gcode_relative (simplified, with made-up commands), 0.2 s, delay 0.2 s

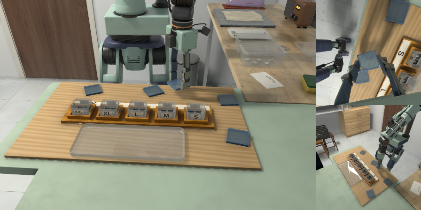R 383 192 65, 1 -1 -100, 87 49 1, 58. Base. Camera 1174 122 492, -83 0 -56, 0 100 0

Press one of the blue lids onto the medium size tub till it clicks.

G91 G1 X43.2 Y-12.1 Z6.2 A-1.3 B-0.2 C15.4 S46.7
